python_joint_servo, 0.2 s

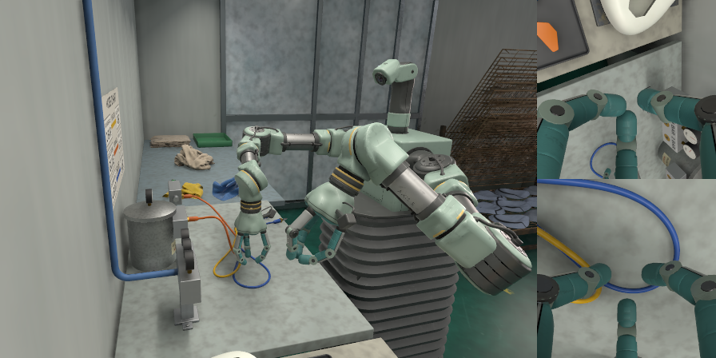R joints 94 8 -103 89 121 -93 17, 491 24 68, 0 0 -100, -1 100 0, 31, tips 0 -23 147, 20 12 147, -20 12 147. L joints 67 67 -31 116 -149 130 11, 490 398 270, 50 -4 -87, 82 34 46, 9, tips 0 19 143, 8 -5 141, -8 -5 141. Torso joints 322. Base. Camera 728 982 608, -28 -92 -29, -96 28 3
right.servo_j([1.633, 0.148, -1.790, 1.548, 2.114, -1.619, 0.295])
right.gripper.move(0.031)
right.move_thumb(0.000, -0.023, 0.147)
right.move_index(0.020, 0.012, 0.147)
right.move_middle(-0.020, 0.012, 0.147)
left.servo_j([1.165, 1.164, -0.549, 2.026, -2.598, 2.262, 0.190])
left.gripper.move(0.009)
left.move_thumb(0.000, 0.019, 0.143)
left.move_index(0.008, -0.005, 0.141)
left.move_middle(-0.008, -0.005, 0.141)
torso.move(0.322)
base.move(0.000, 0.000, 0.000)

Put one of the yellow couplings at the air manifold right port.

right.servo_j([1.627, 0.140, -1.794, 1.537, 2.117, -1.622, 0.292])
right.move_index(0.021, 0.012, 0.147)
right.move_middle(-0.021, 0.012, 0.147)
left.gripper.move(0.003)
left.move_thumb(0.000, 0.018, 0.143)
left.move_index(0.010, -0.006, 0.142)
left.move_middle(-0.010, -0.006, 0.142)
